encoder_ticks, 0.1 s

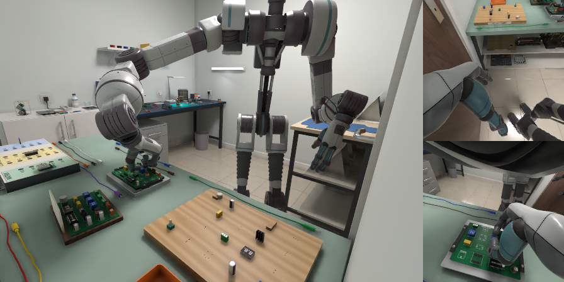R joints 52 59 -67 83 92 -103 -111, 463 -487 40, -17 -30 -94, -76 64 -7, 1, tips 25 42 133, 28 72 135, 9 56 79. L joints -22 19 5 138 38 -91 10, 256 187 50, -40 -26 -88, -91 25 34, 119, tips 21 14 152, 30 -130 154, 6 -130 154. Torso joints 569. Base. Camera 1132 -182 376, -95 -8 -31, -9 100 2
2643,2724,1284,2993,3095,878,784,1,25,42,133,28,72,135,9,56,79,1802,2260,2100,3624,2475,1011,2159,119,21,14,152,30,-130,154,6,-130,154,569,0,0,2048

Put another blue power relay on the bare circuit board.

2643,2722,1284,2993,3095,879,784,0,26,53,128,29,62,130,9,56,79,1803,2260,2100,3624,2475,1010,2159,119,21,13,152,30,-130,154,6,-130,154,569,0,0,2048
